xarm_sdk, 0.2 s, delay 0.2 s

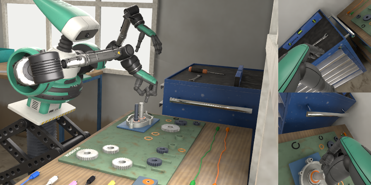R 517 -8 100, 0 1 -100, 79 61 0, 0, tips 21 44 80, 18 48 125, 6 44 74, -10 40 66, -22 39 60. L 379 330 266, 0 0 -100, -100 0 0, 96, tips 15 12 123, 21 -106 124, 4 -106 125, -13 -107 122, -28 -104 102. Base. Camera 963 -1169 422, -37 90 -23, 92 39 5
right.set_servo_cartesian([517.1, -7.9, 100.2, -180.0, -0.4, 127.8])
right.set_gripper_position(0)
right.move_thumb(21.2, 44.1, 80.4)
right.move_index(17.5, 47.7, 124.5)
right.move_middle(6.1, 43.6, 74.4)
right.move_ring(-10.0, 40.2, 66.2)
right.move_little(-22.2, 38.6, 59.5)
left.set_servo_cartesian([379.4, 330.0, 265.8, 180.0, 0.0, -90.0])
left.set_gripper_position(850)
left.move_thumb(15.0, 12.0, 123.1)
left.move_index(21.1, -105.7, 124.2)
left.move_middle(4.0, -106.2, 125.3)
left.move_ring(-12.5, -106.9, 121.5)
left.move_little(-28.1, -104.4, 102.2)
base.move(0.0, 0.0, 0.0)

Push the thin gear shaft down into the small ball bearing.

right.set_servo_cartesian([513.8, -72.4, 131.6, -179.8, -0.4, 127.8])
right.move_thumb(21.4, 44.5, 80.6)
right.move_index(17.3, 48.8, 125.2)
right.move_middle(5.9, 43.6, 75.2)
right.move_ring(-10.0, 40.2, 66.1)
right.move_little(-22.1, 38.6, 59.4)
left.set_servo_cartesian([379.3, 329.7, 265.6, 180.0, 0.0, -90.0])
base.move(0.0, 0.1, 0.0)
